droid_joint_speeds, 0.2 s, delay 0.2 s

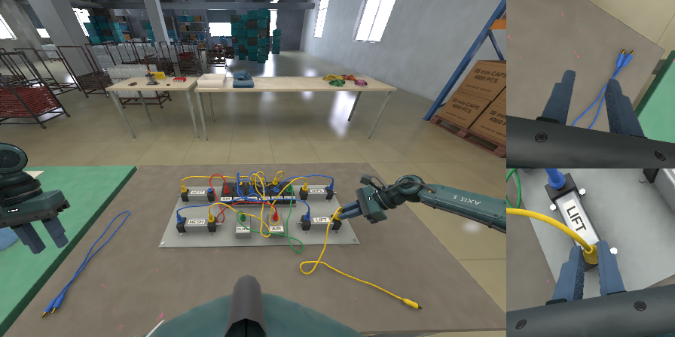R joints 68 70 -93 84 -51 51 -83, 470 -329 84, 18 62 -77, 96 -27 0, 16. L joints 82 85 -86 98 99 -104 30, 324 468 199, -34 -10 -94, -29 96 0, 34. Torso joints 427. Base. Head -2 39. Camera 115 -3 586, 78 -2 -63, -3 -100 0

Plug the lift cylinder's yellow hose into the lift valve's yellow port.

[0.02, 0.01, 0.01, 0.00, 0.00, 0.03, 0.01, 0.78, 0.00, 0.00, 0.00, 0.00, 0.00, 0.00, 0.00, 0.69, 0.000, 0.000, 0.000, 0.00, 0.00, 0.00]
